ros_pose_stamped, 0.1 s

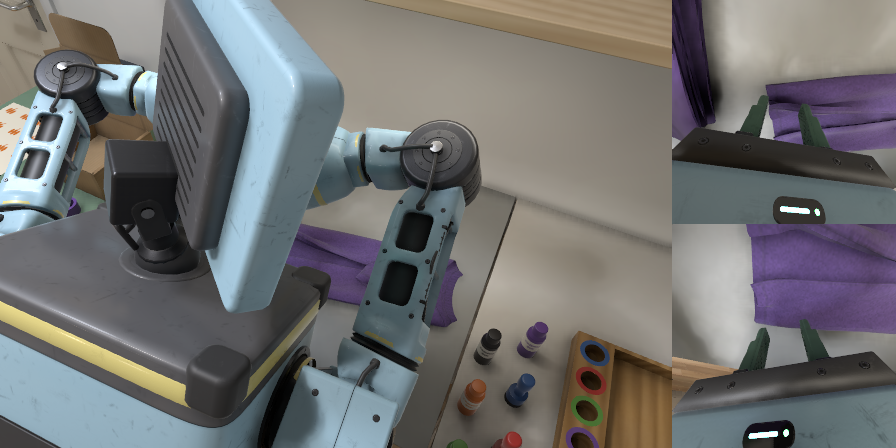R 329 38 61, 0 0 -100, 43 -90 0, 44. L 460 77 58, 0 -1 -100, -18 -98 1, 43. Base. Camera -100 -296 743, 62 25 -74, 39 -92 2
right_pose: {position: {x: 0.3290, y: 0.0382, z: 0.0613}, orientation: {x: 0.976, y: 0.220, z: -0.002, w: 0.000}}
right_gripper: {position: 0.0435}
left_pose: {position: {x: 0.4605, y: 0.0770, z: 0.0582}, orientation: {x: 0.996, y: -0.091, z: -0.001, w: 0.005}}
left_gripper: {position: 0.0434}
base: {forward: 0.0000, left: 0.0000, turn_left: 0.000}

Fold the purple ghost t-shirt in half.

right_pose: {position: {x: 0.3277, y: 0.0487, z: 0.0533}, orientation: {x: 0.986, y: 0.166, z: -0.002, w: 0.000}}
right_gripper: {position: 0.0465}
left_pose: {position: {x: 0.4614, y: 0.0760, z: 0.0522}, orientation: {x: 0.999, y: -0.037, z: -0.001, w: 0.005}}
left_gripper: {position: 0.0464}
